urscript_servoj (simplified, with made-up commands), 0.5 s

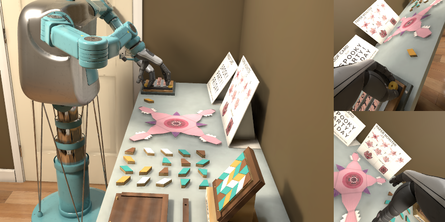R joints 88 54 -84 137 50 -88 82, 419 -182 257, 0 0 -100, 100 0 0, 96, tips 15 -12 123, 21 106 124, 4 106 125. L joints -33 91 -9 116 36 -15 38, 340 392 55, -1 0 -100, -92 40 1, 20, tips 14 -26 125, 24 -62 126, 6 -60 126. Torso joints 362. Base. Camera 534 -1653 733, -3 92 -38, 100 5 3
right: servoj([1.5293, 0.9463, -1.4711, 2.3878, 0.8774, -1.5319, 1.4324])
right: rq_move(0)
right: set_thumb([0.015, -0.012, 0.123])
right: set_index([0.021, 0.106, 0.124])
right: set_middle([0.004, 0.106, 0.125])
left: servoj([-0.5736, 1.5797, -0.1583, 2.0235, 0.6244, -0.2564, 0.6713])
left: rq_move(203)
left: set_thumb([0.014, -0.026, 0.125])
left: set_index([0.024, -0.062, 0.126])
left: set_middle([0.006, -0.060, 0.126])
set_torso([0.362])
set_base([0.000, 0.000, 0.0000])

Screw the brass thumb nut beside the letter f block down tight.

right: servoj([1.5306, 0.9472, -1.4699, 2.3876, 0.8796, -1.5316, 1.4312])
left: servoj([-0.5966, 1.5632, -0.1455, 2.0796, 0.3010, -0.3813, 1.1065])
left: rq_move(248)
left: set_thumb([0.016, -0.039, 0.122])
left: set_index([0.023, -0.055, 0.124])
left: set_middle([0.006, -0.054, 0.123])
set_base([0.000, 0.000, 0.0001])
